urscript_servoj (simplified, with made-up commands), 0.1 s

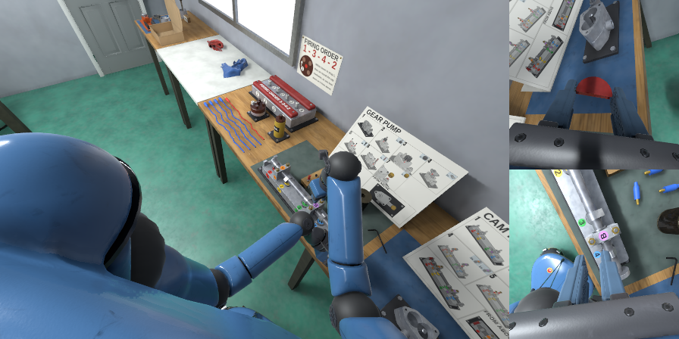R joints -31 27 97 0 -111 163, 537 59 216, 20 11 -97, 74 -67 7, 20. L joints -23 4 88 58 -71 55, 432 -124 92, 1 -87 -49, -67 36 -65, 47. Torso joints 776. Base. Camera 95 39 846, 54 32 -78, 51 -86 0
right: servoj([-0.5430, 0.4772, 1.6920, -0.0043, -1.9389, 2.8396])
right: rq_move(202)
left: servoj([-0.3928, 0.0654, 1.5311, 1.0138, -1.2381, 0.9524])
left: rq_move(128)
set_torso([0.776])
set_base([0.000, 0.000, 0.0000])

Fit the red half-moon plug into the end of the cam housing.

left: servoj([-0.3248, 0.0334, 1.5992, 1.0530, -1.3087, 0.5924])
left: rq_move(156)
set_base([0.000, 0.000, 0.0003])
